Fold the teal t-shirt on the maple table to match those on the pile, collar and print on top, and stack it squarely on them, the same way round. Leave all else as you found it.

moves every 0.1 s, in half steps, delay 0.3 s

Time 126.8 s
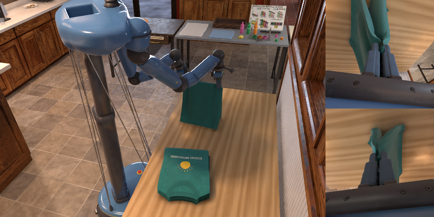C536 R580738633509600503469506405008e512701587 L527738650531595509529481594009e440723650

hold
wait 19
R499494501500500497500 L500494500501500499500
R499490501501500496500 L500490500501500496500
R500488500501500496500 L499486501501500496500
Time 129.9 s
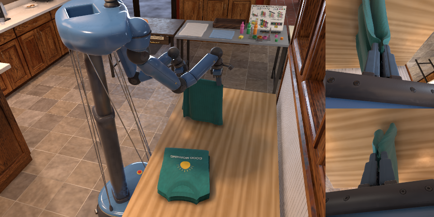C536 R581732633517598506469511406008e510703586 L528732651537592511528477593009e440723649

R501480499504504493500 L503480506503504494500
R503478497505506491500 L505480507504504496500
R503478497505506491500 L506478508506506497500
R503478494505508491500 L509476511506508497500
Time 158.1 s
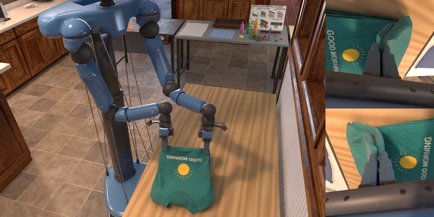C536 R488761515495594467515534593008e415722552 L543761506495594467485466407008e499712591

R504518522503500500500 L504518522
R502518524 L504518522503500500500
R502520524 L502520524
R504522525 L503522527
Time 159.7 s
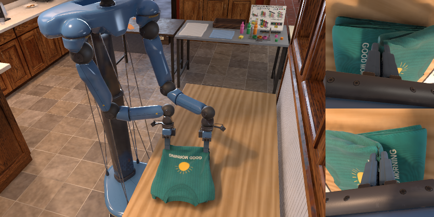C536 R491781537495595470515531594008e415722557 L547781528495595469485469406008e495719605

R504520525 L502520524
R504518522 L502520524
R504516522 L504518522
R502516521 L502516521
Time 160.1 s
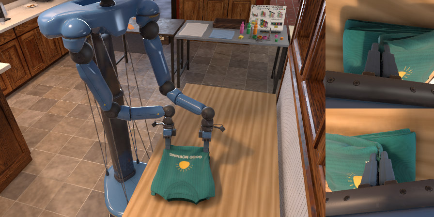C536 R492786543495595470515531594008e416722558 L547786534495595469485469406008e494720608

R502516518 L501516520
R502514518 L502514518
R504512517 L504512517
R501510514 L503510514
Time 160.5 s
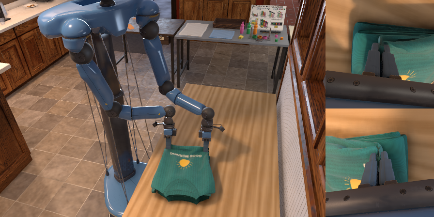C536 R493790547495595470515531594008e417721559 L548790538495595469485469406008e493720610

R502508513 L502508513
R502508513 L502508513
R502508510 L502508510
L500508508
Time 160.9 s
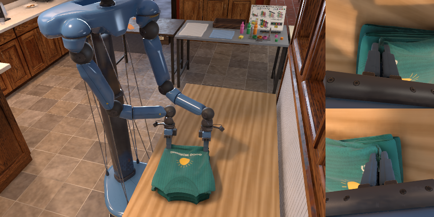C536 R494792550495595469515531594008e419721560 L549792541495595469485469406008e492721611

R500504503 L500506506
hold
hold
hold
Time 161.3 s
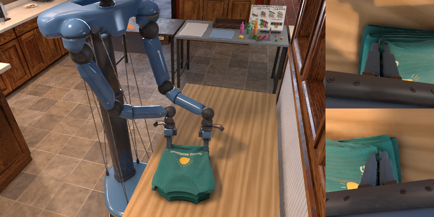C536 R494793551495595469515531594008e419721560 L549793542496595468485468406009e492721612

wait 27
R500500503501500501512 L500500503501500501511
R500496503501500501522 L500496503503500500521
R500496506503500500500 L502498507506500500500
R502498510507500498525 L500500511506500500531
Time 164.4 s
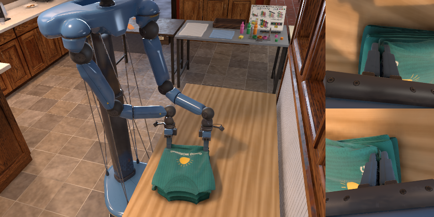C536 R494793551495595469515531594008e419721560 L549792543495595468485468406009e492721612

R503496511507500498500 L500496511507500498500
R502494510507500498508 L500494511507500498517
R499494510507500498500 L500494508507500498500
R500492508507500498506 L500492508508500500506
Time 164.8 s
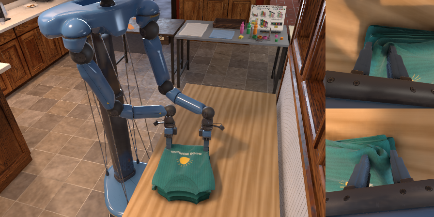C536 R494792553496596472515528595040e419721560 L549792545496596472485472405039e492721612

R502490510508500500500 L502490510507500498500
R500490508507500501505 L502488510507500498505
R502486510507500498500 L502486510508500500500
R502482510507500498505 L502482510508500500505
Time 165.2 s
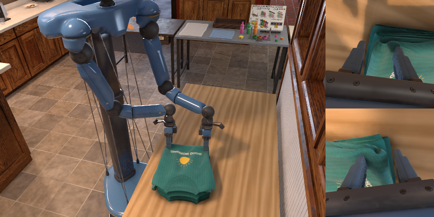C536 R494790555497597478515522596054e418721560 L550790547497597478484477404054e492721612

R500478508508500500500 L500478508507500498500
R500476506508500500504 L500476506507500498504
R497474503507500498500 L500472503507500498500
R497470500506500500504 L500470497506500500504
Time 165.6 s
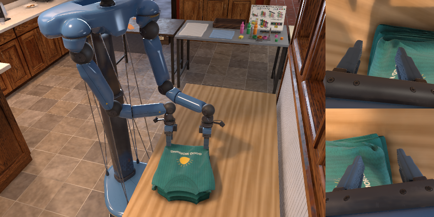C536 R495786557497599484516517597064e417721559 L550786549498599483484483403064e492721612

R497466494506500500500 L501466493506500500500
R497464492504500498503 L504464490506500500503
R494464489504500498500 L504464487506500500500
R492468488504500501503 L502466486506500500503
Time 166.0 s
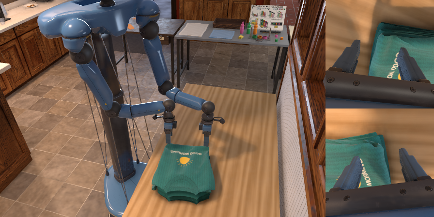C536 R494779557498599489516511598072e416722559 L550779549498599488484488402072e492721610

R491474486504500501500 L504470484
R489478485503500500503 L505476483503500500503
R486480482503500500500 L505478480504500498500
R486480479503500500500 L505476477503500497500
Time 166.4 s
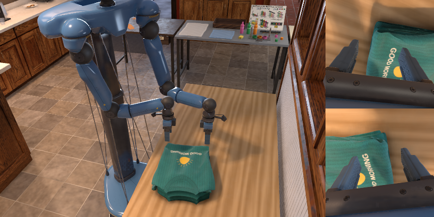C536 R493772555498600492516508598078e414722558 L551772545499600492484492402078e495719606

R486480477503500500500 L505478474503500497500
R485480475503500500505 L504478471503500497505
R480482474503500500500 L504480469503500497500
R479484470503500500500 L507480466503500497500
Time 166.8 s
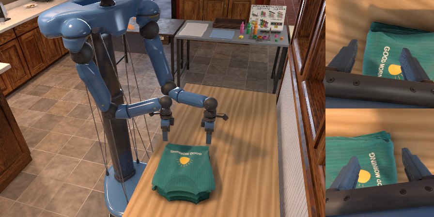C536 R490768550499600494516506599081e412723556 L552767540501600494484494401081e497717602

R479484467503500500500 L508480464501500496500
R477486468503500500504 L507482463501500496504
R476486467 L507484460501500496500
R476488464 L508484459501500496500
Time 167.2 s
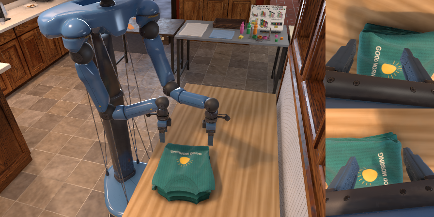C536 R485764543499600497515503599086e409723555 L554763533503600496484497401086e500714596

R474490463501500499500 L507486457501500496500
R473490462 L508488456500500494500
R474492460501500501500 L508490456500500494500
R474494460501500501504 L508490456500500494504
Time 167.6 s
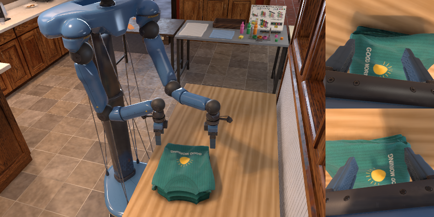C536 R480761536500600498515502599090e405724554 L555759524506600497484498401090e503709588

R471496460 L509492454500500494500
R471496460 L509494454501500496500
R471496460 L509494454500500494500
R474498463 L507496457500500494500
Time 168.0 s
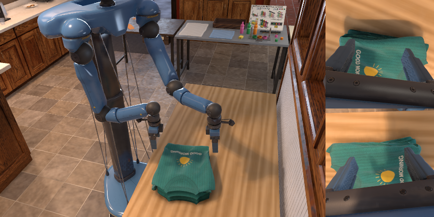C536 R474760527500600500515500599090e402724553 L557758513510599498484499401090e506703580

R485498478 L503498473
R495498493500500500500 L501498493499500499500
L501498501
hold
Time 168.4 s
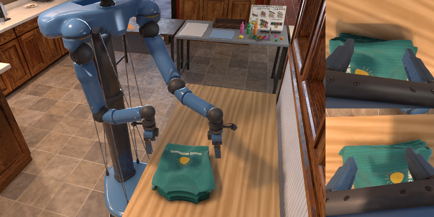C536 R469759519500600500515500599094e400725553 L559757505514599498484501401094e508696573

R500500503
hold
hold
hold
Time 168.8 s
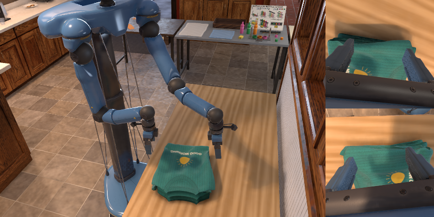C536 R469759519500600500515500599094e400725553 L559757505514599498484500401094e508696573

hold
B500499500
B504494500
B510486500
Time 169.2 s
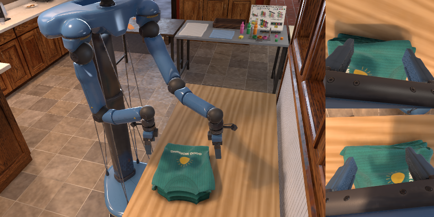C536 R469759519500600500515500599094e400725553 L559757505514599498484500401094e508696573

B517475500
B523467500
B527461500
B529458500
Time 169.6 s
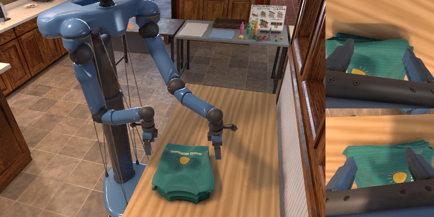C536 R467759514500600499515501599094e399725546 L558756500514599497484499401094e506697567

B529459500
B526463500
B521469500
B515477500
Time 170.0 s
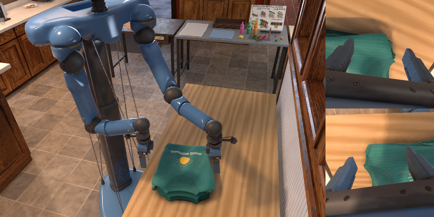C536 R462760490500600500515500599094e394725524 L552757475514599498484500401094e501697545

B509486500
hold
hold
hold
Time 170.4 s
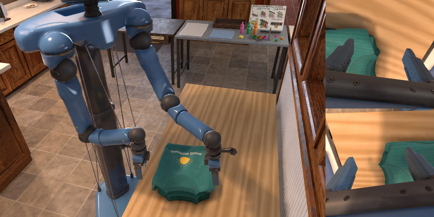C536 R459760477500600500515500599094e390725511 L549757462514599498484500401094e498696532

hold
hold
hold
hold
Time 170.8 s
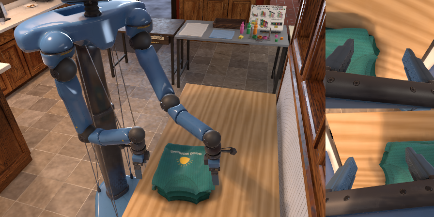C536 R459759479500600499515501599094e390725512 L549756464514599497484500401094e498696532

hold
hold
hold
R500500503 L500500503
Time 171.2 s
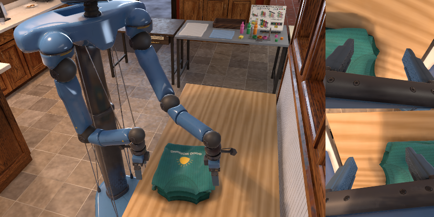C536 R459759477500600500515500599094e390725511 L549757463514599498484500401094e498697532

R500510500e500512500 L500510500e500512500
R499528499e500528500 L499528499e500528500
R499542499e500538500 L499542499e500538500
R501550499e499540501 L501550499e500540500
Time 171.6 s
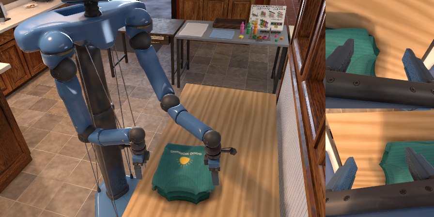C536 R459760478500600500515500599094e390725511 L549758464514599497484500401094e498697532

R500546500e499540501 L500546500e500540500
R499540501e499540501 L500540503e500540500
R499538501e500540500 L500538500e500540500
R500538500e501540499 L500538500e500540500
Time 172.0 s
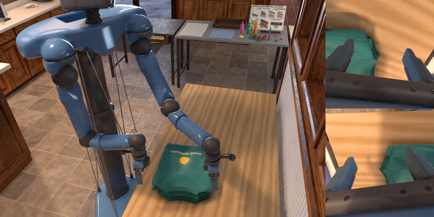C536 R459771477500600500515500599094e390734512 L549768463514599498484500401094e498706532

R500538500e501540499 L500536500e500540500
R500532500e501540499 L500532500e500540500
R500516500e504530498 L500518500e500532500
hold
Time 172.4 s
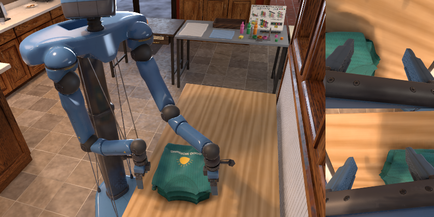C536 R459780478500600500515500599094e390743512 L549777463514599498484500401094e498715532

hold
R499500501
R499502501
hold
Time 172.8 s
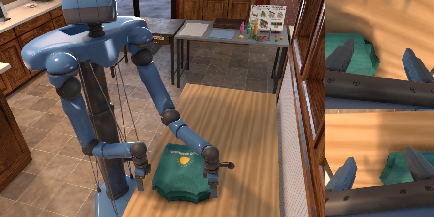C536 R459781478500600500515500599094e391747511 L549779463514599498484500401094e498719532

R501500501500496500500 L497500500500496500500
R503500500500488500497 L496502502499488501496
R503498500500482500500 L493502502497482503500
R504498501500480500500 L492502503497480503493
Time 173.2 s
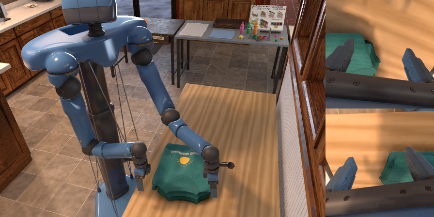C536 R459782478500600500514500599094e390747511 L549779463514599498485500401094e497719532

R504498501500478500500 L489502503497478503500
R504498501500476500495 L489502503497476503500
R506498503500472500500 L489504503497472503497
R506498503500470500500 L487504502497470503493
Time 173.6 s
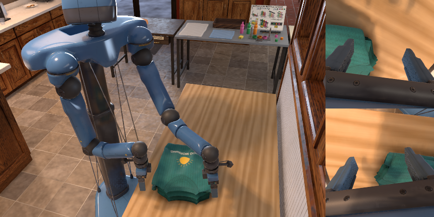C536 R460781478500600500499500600091e391747511 L547780464512599498501498400087e497720533

R506498500500470500500 L486504503497470503500
R507498501500468500494 L486502503497470503496
R506498503500466500500 L486504503497468503500
R506498503500466500497 L486504503497464503496
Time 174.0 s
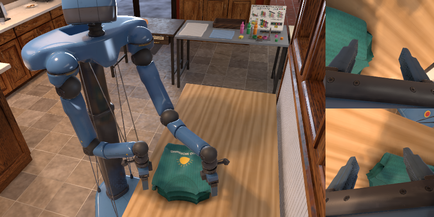C536 R461781478500600500476500597086e392747511 L544780464510599498523496403080e496721533

R507498501500466500500 L486504503499464504500
R507498501500464500497 L485504502497464506496
R507498501500464500500 L483504504497464503500
R507498501500464500497 L485504505497464503496
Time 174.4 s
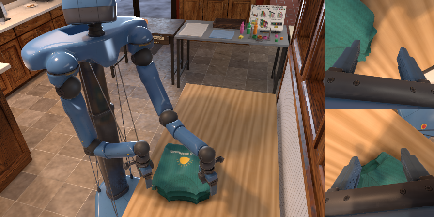C536 R463781478500600500451500587077e394747510 L541781465508600499548495413072e495722534

R506498503500464500500 L486502503499464504500
R506498503500464500497 L486502503499464504497
R507498501500464500500 L486504503499466504500
R507498501500466500500 L486504503499466504496
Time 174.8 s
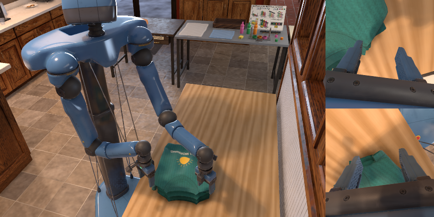C536 R464780479500600500429500570071e395746510 L538782466506600499571495430064e493724535

R507498501500468500500 L486504503500468503500
R506498503500470500496 L486504503500470503500
R506498503500472500500 L487502502500470503500
R506498503500472500500 L489502503500472503495
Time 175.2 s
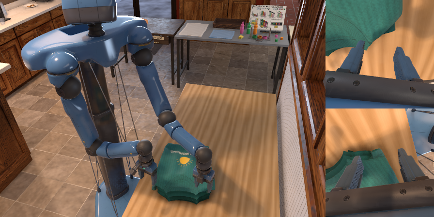C536 R466780479500600500413500549068e396746509 L535783466503600500587497451057e492725536

R506498500501474499500 L489502503499476501500
R504498501501478499496 L490502502499478501500
R504498501500480500500 L492502503500480503500
R504498501500482500500 L493502502501482501500
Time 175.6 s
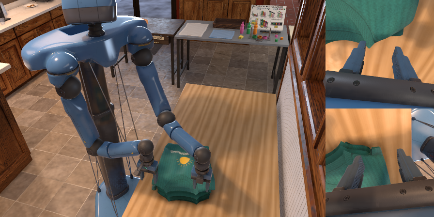C536 R467780479500600500404500529064e397746509 L532784467501600500596498471052e491726537

R501498501500488500500 L494502500501488501500
R500500500 L497500500
hold
hold
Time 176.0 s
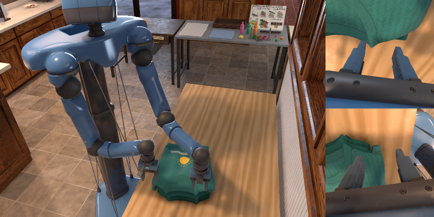C536 R468779479500600500401500516060e398746509 L530784467500600500599500484052e491726537

hold
hold
hold
R497500500 L499500499
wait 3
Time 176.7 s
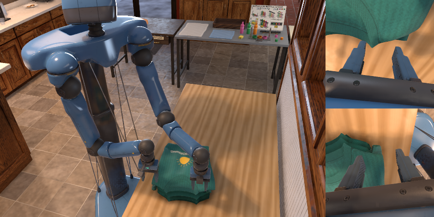C536 R468780479500600500401500516060e398746509 L530784467500600500599500484052e491726537

L499502501
L497504500500498500505
L494508500
L493510499500500500512
L492514500
L490518499499500499506
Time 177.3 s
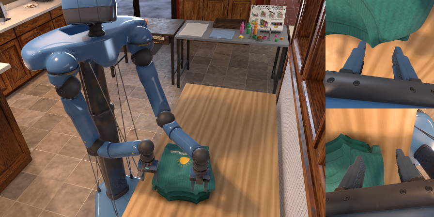C536 R468780479500600500401500516060e398746509 L530785467500600500599500485052e491726537

L492520500
L494520500500500500500
L496522499
L499522499
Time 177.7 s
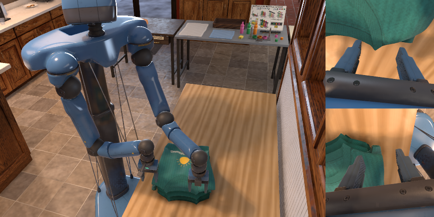C536 R468780479500600500401500516060e398746509 L528789467500600500599500484067e489727537

L500522500
L500520500
L499516501
L499518504
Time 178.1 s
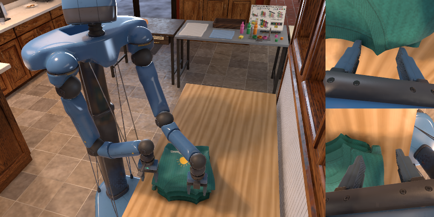C536 R468780479500600500401500516060e398746509 L527794467500600500599500484067e489727537

L499522504
hold
L499524504
hold
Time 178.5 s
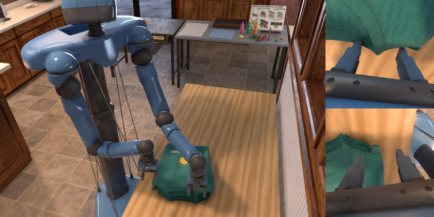C536 R467779480500600500401500516060e398746509 L527795467500600500599499484067e490726536

hold
L499520504
L499512504
L499500504
L500494506
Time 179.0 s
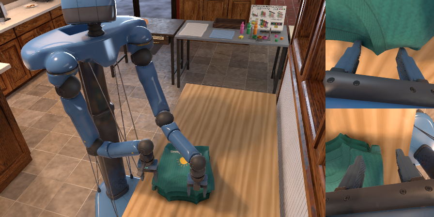C536 R467779480500600500401500516060e398746509 L527795467500600500599500484067e490726536

L503492506
L505494507
L503500506
L501506501
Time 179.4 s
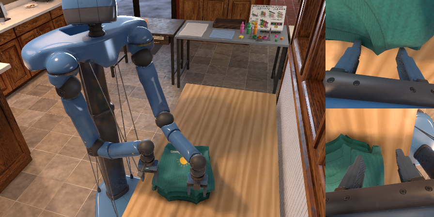C536 R468780479500600500401500516060e398746509 L528794467500600500599500484067e489727537

L501510501
L500508500
hold
hold
